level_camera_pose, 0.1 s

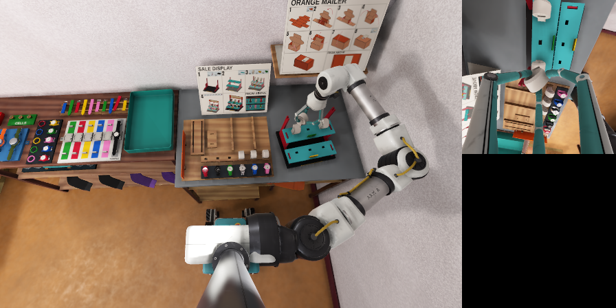R 349 893 525, -1 100 4, -25 3 -97, 34, tips 0 -24 199, 19 11 199, -20 11 199. Base. Camera 1157, 0 93 36, 100 1 0
R587723381499600504475503403034t500500500i500500500m500500500 B500500500

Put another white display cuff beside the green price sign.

R601733384498600505440503420019t500510497i487493496m513491495
